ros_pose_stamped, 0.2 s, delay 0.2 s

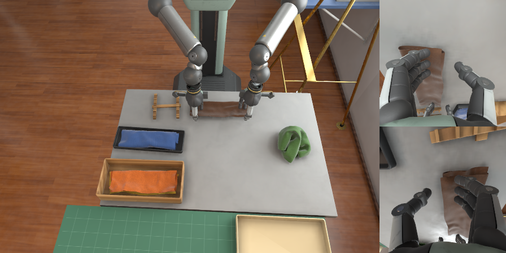R 691 -42 816, 6 5 -100, -100 0 -6, 45, tips 0 -32 145, 23 30 147, 0 31 147, -23 30 147. L 683 185 818, 8 -11 -99, 100 1 8, 46, tips 0 32 145, 23 -32 147, 0 -31 146, -23 -32 147. Base. Camera 1445 10 1870, -54 -6 -84, -6 100 -4
right_pose: {position: {x: 0.6912, y: -0.0421, z: 0.8156}, orientation: {x: -0.707, y: 0.706, z: -0.005, w: 0.040}}
right_gripper: {position: 0.0446}
right_thumb: {thumb_x: 0.0000, thumb_y: -0.0316, thumb_z: 0.1454}
right_index: {index_x: 0.0230, index_y: 0.0305, index_z: 0.1466}
right_middle: {middle_x: 0.0000, middle_y: 0.0307, middle_z: 0.1467}
right_ring: {ring_x: -0.0230, ring_y: 0.0302, ring_z: 0.1467}
left_pose: {position: {x: 0.6828, y: 0.1854, z: 0.8183}, orientation: {x: 0.704, y: 0.707, z: -0.009, w: 0.067}}
left_gripper: {position: 0.0462}
left_thumb: {thumb_x: 0.0000, thumb_y: 0.0324, thumb_z: 0.1451}
left_index: {index_x: 0.0230, index_y: -0.0317, index_z: 0.1466}
left_middle: {middle_x: 0.0000, middle_y: -0.0315, middle_z: 0.1464}
left_ring: {ring_x: -0.0230, ring_y: -0.0317, ring_z: 0.1466}
base: {forward: 0.0000, left: 0.0000, turn_left: 0.000}

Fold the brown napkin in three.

right_pose: {position: {x: 0.6911, y: -0.0411, z: 0.8159}, orientation: {x: -0.708, y: 0.705, z: -0.008, w: 0.042}}
right_gripper: {position: 0.0529}
right_thumb: {thumb_x: 0.0000, thumb_y: -0.0360, thumb_z: 0.1453}
right_index: {index_x: 0.0230, index_y: 0.0349, index_z: 0.1465}
right_middle: {middle_x: 0.0000, middle_y: 0.0346, middle_z: 0.1467}
right_ring: {ring_x: -0.0230, ring_y: 0.0345, ring_z: 0.1466}
left_pose: {position: {x: 0.6822, y: 0.1840, z: 0.8192}, orientation: {x: 0.705, y: 0.706, z: -0.004, w: 0.066}}
left_gripper: {position: 0.0530}
left_thumb: {thumb_x: 0.0000, thumb_y: 0.0360, thumb_z: 0.1451}
left_index: {index_x: 0.0230, index_y: -0.0349, index_z: 0.1465}
left_middle: {middle_x: 0.0000, middle_y: -0.0347, middle_z: 0.1464}
left_ring: {ring_x: -0.0230, ring_y: -0.0349, ring_z: 0.1465}
base: {forward: 0.0002, left: -0.0001, turn_left: 0.000}
